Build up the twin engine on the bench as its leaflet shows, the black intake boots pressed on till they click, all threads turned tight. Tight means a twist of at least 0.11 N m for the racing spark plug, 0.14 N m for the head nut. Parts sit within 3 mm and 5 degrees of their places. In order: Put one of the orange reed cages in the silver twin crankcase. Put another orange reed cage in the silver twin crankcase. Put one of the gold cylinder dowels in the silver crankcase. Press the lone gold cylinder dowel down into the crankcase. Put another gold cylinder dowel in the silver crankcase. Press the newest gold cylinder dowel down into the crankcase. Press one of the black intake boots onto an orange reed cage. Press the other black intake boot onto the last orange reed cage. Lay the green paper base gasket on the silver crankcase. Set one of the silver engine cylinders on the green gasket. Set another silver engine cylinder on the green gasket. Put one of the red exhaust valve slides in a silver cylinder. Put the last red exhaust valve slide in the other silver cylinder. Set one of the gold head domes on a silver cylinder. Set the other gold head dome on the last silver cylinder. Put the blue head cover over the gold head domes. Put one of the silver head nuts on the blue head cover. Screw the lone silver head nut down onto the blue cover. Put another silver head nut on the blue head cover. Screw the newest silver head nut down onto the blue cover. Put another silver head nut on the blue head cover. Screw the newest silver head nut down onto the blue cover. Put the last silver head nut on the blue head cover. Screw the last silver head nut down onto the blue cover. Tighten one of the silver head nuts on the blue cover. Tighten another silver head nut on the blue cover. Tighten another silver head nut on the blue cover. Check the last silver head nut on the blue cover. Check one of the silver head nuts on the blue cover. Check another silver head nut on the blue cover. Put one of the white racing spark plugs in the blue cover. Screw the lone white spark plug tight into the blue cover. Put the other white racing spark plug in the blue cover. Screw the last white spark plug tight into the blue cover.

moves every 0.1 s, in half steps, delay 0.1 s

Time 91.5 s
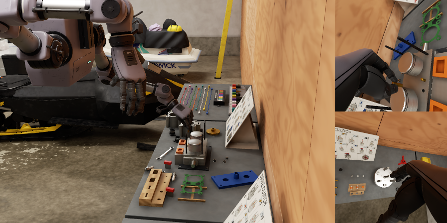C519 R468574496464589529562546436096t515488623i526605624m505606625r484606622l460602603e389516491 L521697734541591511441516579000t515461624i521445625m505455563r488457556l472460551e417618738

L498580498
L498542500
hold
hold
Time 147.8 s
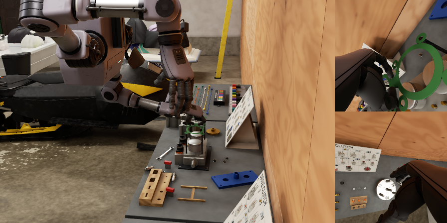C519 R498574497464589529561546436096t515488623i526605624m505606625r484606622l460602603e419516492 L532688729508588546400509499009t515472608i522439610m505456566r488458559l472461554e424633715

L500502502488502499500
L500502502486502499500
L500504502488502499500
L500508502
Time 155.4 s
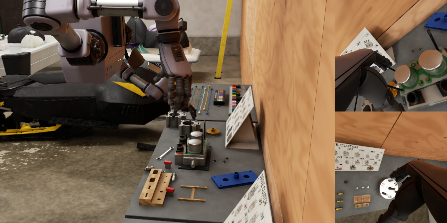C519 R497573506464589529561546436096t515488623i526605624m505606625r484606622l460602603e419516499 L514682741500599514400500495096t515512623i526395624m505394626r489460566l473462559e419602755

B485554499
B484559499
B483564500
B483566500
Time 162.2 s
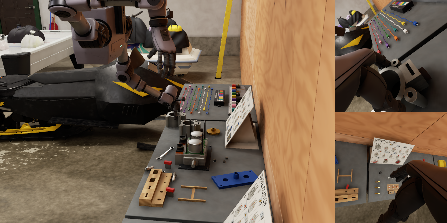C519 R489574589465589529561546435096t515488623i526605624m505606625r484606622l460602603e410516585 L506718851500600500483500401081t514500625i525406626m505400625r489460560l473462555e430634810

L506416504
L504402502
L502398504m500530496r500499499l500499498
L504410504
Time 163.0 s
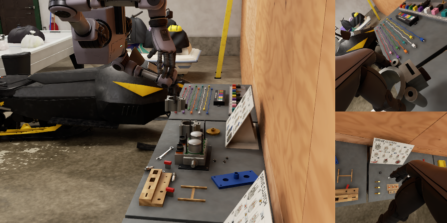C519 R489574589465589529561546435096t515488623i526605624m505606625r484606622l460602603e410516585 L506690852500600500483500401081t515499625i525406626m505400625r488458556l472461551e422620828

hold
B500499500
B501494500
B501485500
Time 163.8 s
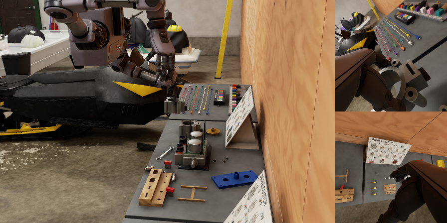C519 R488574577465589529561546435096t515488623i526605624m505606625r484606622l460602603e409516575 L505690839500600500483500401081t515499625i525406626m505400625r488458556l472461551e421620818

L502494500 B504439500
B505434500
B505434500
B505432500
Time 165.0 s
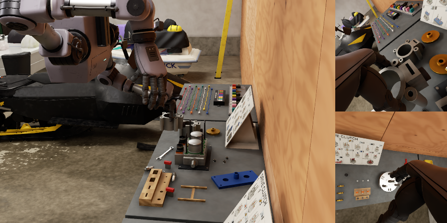C519 R481573506465589529561546435096t515488623i526605624m505606625r484606622l460602603e402516502 L499690768500600500483500401081t515499625i525406626m505400625r488458556l472461551e415620746

hold
hold
hold
hold
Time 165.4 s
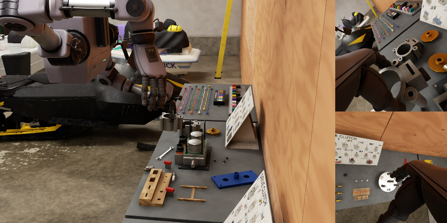C519 R481574505465589529561546435096t515488623i526605624m505606625r484606622l460602603e402516500 L499690767500600500483500401081t515499625i525406626m505400625r488458556l472461551e415620744

hold
L500464502
L502432500
L512400493
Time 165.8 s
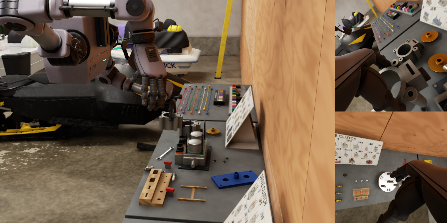C519 R481574504465589529561546435096t515488623i526605624m505606625r484606622l460602603e402516500 L499687766500600500483500401081t515499625i525406626m505400625r488458556l472461551e415618745

L522386472
L538402441
L554434416500500500500
L564468395
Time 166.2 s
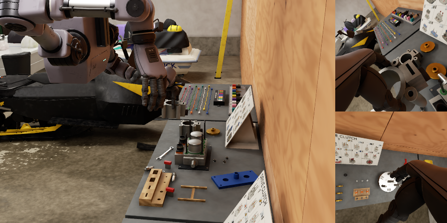C519 R481574505465589529561546435096t515488623i526605624m505606625r484606622l460602603e402516500 L506666756500600501483501401081t515499625i525406626m505400625r488458556l472461551e421615749

L572484386
L572490386
L570492388t505447490i498528499m499531496r500499499l500499500
L570494390
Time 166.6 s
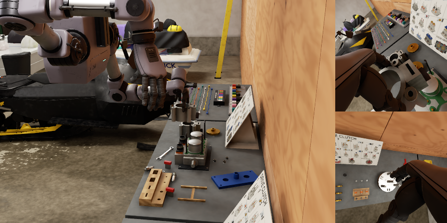C519 R481574504464589529561546435096t515488623i526605624m505606625r484606622l460602603e402516500 L518665735500600500483500401081t515499625i525406626m505400625r488458556l472461551e433636720

L564498397
L550506422502500498500
L532514451
L516510479
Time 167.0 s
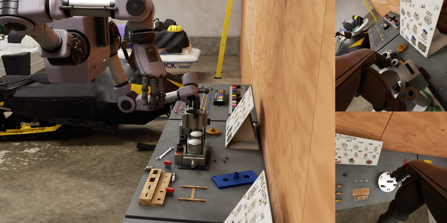C519 R481574504465589529561546435096t515488623i526605624m505606625r484606622l460602603e402516500 L530667715500600501483501401081t515499625i525406626m505400625r488457555l472460551e447640691

hold
hold
hold
hold
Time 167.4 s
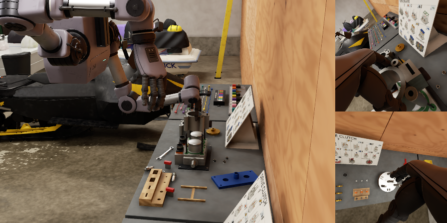C519 R481574505465589529561546435096t515488623i526605624m505606625r484606622l460602603e402516500 L532669713500600501483501401081t515499625i525406626m505400625r488457555l472460551e448640688

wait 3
L502492506
hold
L502492506
hold
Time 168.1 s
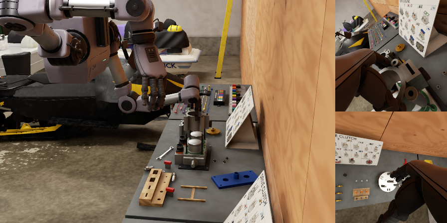C519 R481574505465589529561546435096t515488623i526605624m505606625r484606622l460602603e402516500 L532668714501600501483501401081t515499625i525406626m505400625r488457555l472460551e448640689

hold
L502494500
L510500495500500506500
L517506493501502512500
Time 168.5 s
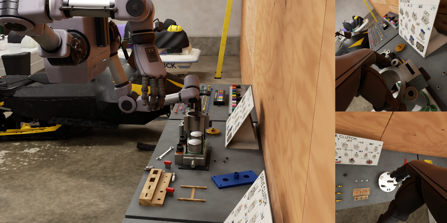C519 R481574505465589529561546435096t515488623i526605624m505606625r484606622l460602603e402516500 L532669714500600501483501401081t515499625i525406626m505400625r488457555l472460551e448640689

L516504495
L506500500502502504500
L500502500
L502500500500500498500
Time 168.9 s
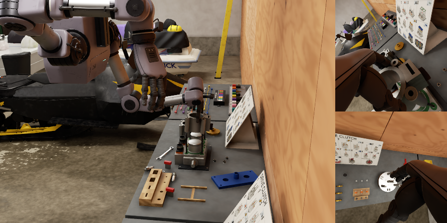C519 R481574505465589529561546435096t515488623i526605624m505606625r484606622l460602603e402516500 L533671713494600502482501402081t516499625i525406626m505400625r488457555l472460551e452639687

L498498502500500494500
L494496504499500490500
L492496503499500488500t503448490i498528499
L492496503497500488500
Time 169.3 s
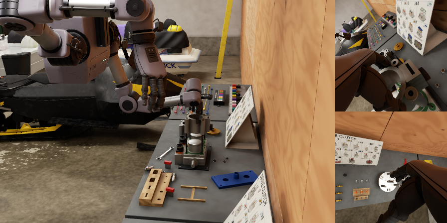C519 R481574504465589529561546435096t515488623i526605624m505606625r484606622l460602603e402516500 L533673713499600501482501402081t516499625i525406626m505400625r488457555l472460551e449640687

L496500502
L500502502
L502504500
L500502500
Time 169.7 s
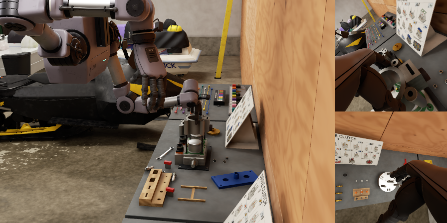C519 R481574504465589529561546435096t515488623i526605624m505606625r484606622l460602603e402516500 L532674713503600500482500402081t515499625i525406626m505400625r488457555l472460551e446641688

L500498500
hold
hold
L502516502
L502540502
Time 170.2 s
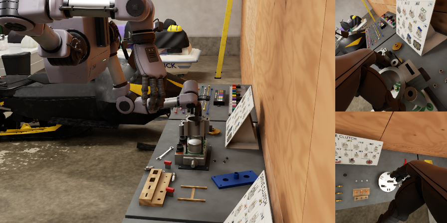C519 R481574505465589529561546435096t515488623i526605624m505606625r484606622l460602603e402516500 L532675713503600500482500402081t514499625i525406626m505400625r488457555l472460551e445641688

L498552500
L500548500
L502536502
L500530502
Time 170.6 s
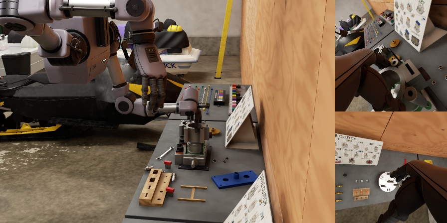C519 R481574505465589529561546435096t515488623i526605624m505606625r484606622l460602603e402516500 L532686713503600500482500402081t515499625i525406626m505400625r488457555l472460551e444641688

L502530502
L500536500
L500532502
L500522502
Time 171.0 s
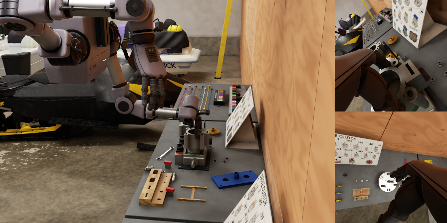C519 R481574504465589529561546435096t515488623i526605624m505606625r484606622l460602603e402516500 L532695713503600500482500402081t515499625i525406626m505400625r488457555l472460551e444641688

L502520502
L502518502
L500508502
hold
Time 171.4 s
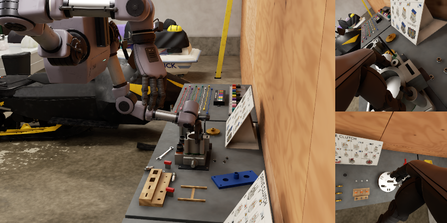C519 R481574504465589529561546435096t515488623i526605624m505606625r484606622l460602603e402516500 L532701713503600500482500402081t515499625i525406626m505400625r488457555l472460551e445641687

L500496500500500500500
hold
L502502502t504460496i499520500m499524499
Lt501486501i500507501m500508501
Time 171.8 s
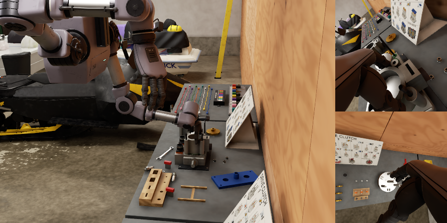C519 R481574505465589529561546435096t515488623i526605624m505606625r484606622l460602603e402516500 L532701713503600501482501402081t515499625i525406626m505400625r488457555l472460551e445641687

Lt501500500i500499500m500499500
Lt499500500
Lt500499500i500499500m500499500
Lt500499500i500499500m500499500
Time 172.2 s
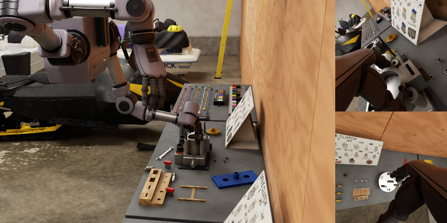C519 R481574505465589529561546435096t515488623i526605624m505606625r484606622l460602603e402516500 L532701713503600501482501402085t515503624i525405626m505399625r488457555l472460551e445641687

Lt500501500i500497500m500497500
Lt500502500i500496500m500497500
Lm500498500
Lt500501501i500498500m500501500
Li500500501
Lm500502500
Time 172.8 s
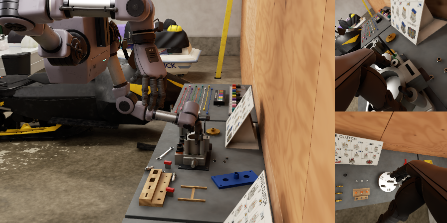C519 R481574505465589529561546435096t515488623i526605624m505606625r484606622l460602603e402516500 L532701714503600500482501402092t514505625i525400626m505396626r488457555l472460551e445641687

Lt500498500i500502500
Li500502500m500501500
Li500502500
Lt500499500
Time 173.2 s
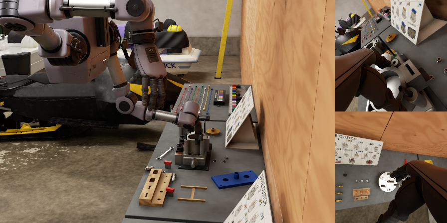C519 R481574505465589529561546435096t515488623i526605624m505606625r484606622l460602603e402516500 L532701713503600500482501402090t515505625i525402626m505398626r488457555l472460551e445641687

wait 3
L500500498t500499500
Lt500498500
hold
Lt500501500
Lm500501500
hold
L500488498
L500468498500502500500
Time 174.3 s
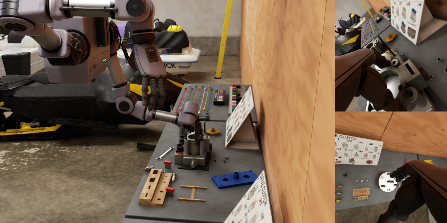C519 R481574505465589529561546435096t515488623i526605624m505606625r484606622l460602603e402516500 L532701713503600500482501402089t515504625i525402626m505398625r488457555l472460551e445641687

L500450500500508500500t500503499i500497499m500499500r500501502l500501501
L500440500500518500500t500507498i501492498m500496500r500501505l500501504
L500436500500528500500r500501505l501502506
L500438500500536500500r500501505l501502506
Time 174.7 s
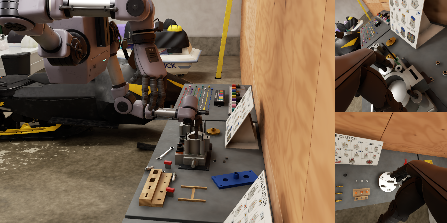C519 R481574505465589529561546435096t515488623i526605624m505606625r484606622l460602603e402516500 L532690713503600500473501404096t515508624i526397625m505396625r488458558l472461553e441642689

L500444502500534502500t501503500i500499500r500501505
L498456500500528502500r500501505l500500502
L500470500500520500500l500500501
Ll500500501
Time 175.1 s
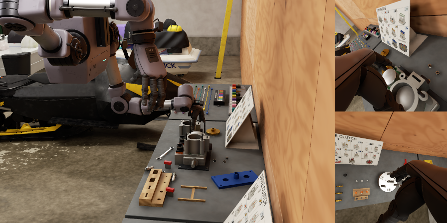C519 R481574505465589529561546435096t515488623i526605624m505606625r484606622l460602603e402516500 L532680713503600499453501411096t515512623i526394624m505394625r489459564l473462558e438642692

hold
L500500500500500500500
hold
B500503500
B500511500
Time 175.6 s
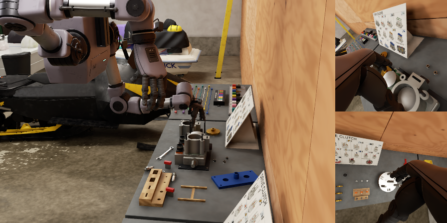C519 R481574505465589529561546435096t515488623i526605624m505606625r484606622l460602603e402516500 L532678713503600499450501414096t515512623i526394624m505394625r489459565l473462559e437642693

B500522500
B500533500
B500543500
B500552501
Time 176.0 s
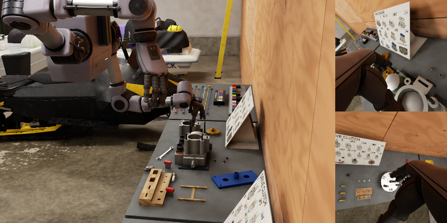C519 R482574512465589529561546435096t515488623i526605624m505606625r484606622l460602603e403516508 L533678721503600499450501414096t515512623i526394624m505394625r489459565l473462559e438642701

B500559501
B500564500
B500566500
B500567501
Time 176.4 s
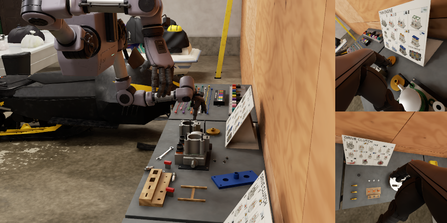C519 R487574537465589529561546435096t515488623i526605624m505606625r484606622l460602603e408516532 L537678746503600499450501413096t515512623i526394624m505394625r489459565l473462559e442642725

B500566501
B500563500
B500560500
B499553500
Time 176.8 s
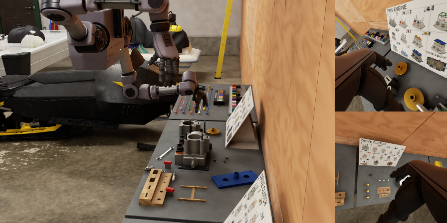C519 R491574565465589529561546435096t515488623i526605624m505606625r484606622l460602603e412516560 L542678773503600499450501413096t515512623i526394624m505394625r489459565l473462559e447642753

B499544500
B500533500
B500523501
B500511501
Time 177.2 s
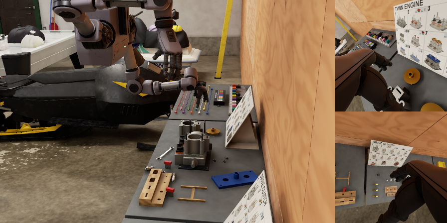C519 R494574584464589529561546435096t515488623i526605624m505606625r484606622l460602603e415516580 L544678793503600499450501413096t515512623i526394624m505394625r489459566l473462559e450642773

hold
hold
hold
hold
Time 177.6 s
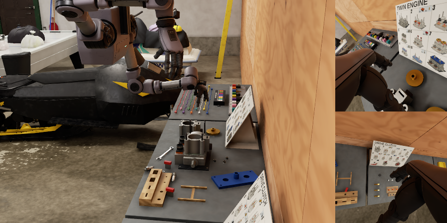C519 R495574587464589529561546436096t515488623i526605624m505606625r484606622l460602603e416516582 L545678796503600499450500413096t515512623i526394624m505394625r489459566l473462559e450642775

hold
L500500500500502500500
L498504502500510500500
L494508504500522500500
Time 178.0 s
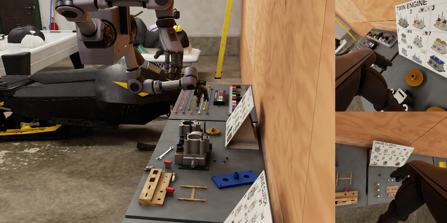C519 R495574587464589529561546436096t515488623i526605624m505606625r484606622l460602603e416516582 L545678796503600499449501414096t515512623i526394624m505394625r489459566l473462559e450642775

L491514509500538500500
L489520511500552500500
L485524513500564500500
L483524513500570500500
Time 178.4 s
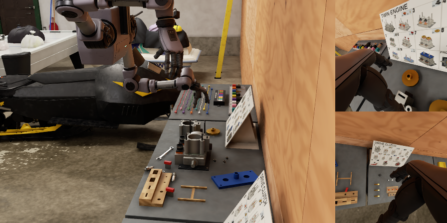C519 R495574587464589529561546436096t515488623i526605624m505606625r484606622l460602603e416516582 L543682798502600499425500434096t515512623i526394624m505394625r489459566l473462559e443642782

L485526513500572500500
L485526515500574500500
L485526515500574498500
L485524513500570498500
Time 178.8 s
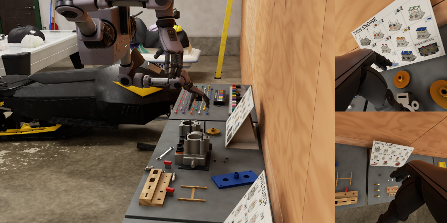C519 R495574587464589529561546436096t515488623i526605624m505606625r484606622l460602603e416516582 L539687801500600499402500482096t515512623i526394624m505394625r489459566l473462559e434637800

L485526513500570500500
L485526515500572500500
L485526515500572500500
L483528515500572500500
